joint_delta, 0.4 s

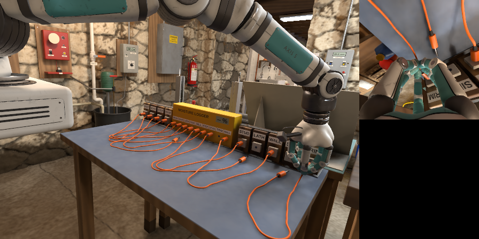R joints 35 71 47 6 55 -41, 690 -413 803, 15 0 -99, 99 5 15, 7, tips 0 -13 147, 8 -4 144, 9 7 145, -9 6 145, -7 -4 144. Torso joints 664. Base. Camera 5 -519 1074, 72 65 -24, 68 -74 6

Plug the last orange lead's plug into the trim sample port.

R491541421497534512493t500511494i493504495m491492494r509494494l507504495 B500500500
